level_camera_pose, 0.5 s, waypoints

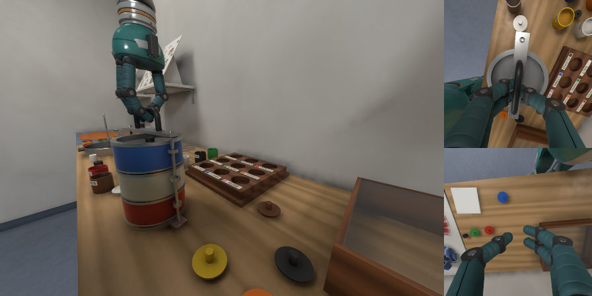R 340 -53 -182, 0 100 -1, -66 1 75, 17, tips 0 -17 145, 12 17 147, -12 16 147. L -153 9 309, -3 100 0, 52 2 85, 0, tips 0 4 144, 12 -3 146, -12 -4 145. Base. Head 46 14. Camera 230, 0 25 97, 100 0 0
R585487204500600499434501575017t500500500i500500500m500500500 L462502327497600500552502585000t500500500i500500500m500500500 B500500500 E500500

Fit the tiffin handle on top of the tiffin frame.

Ri500501500 L462506327497600500552501585000t500493497i500507497m500505498
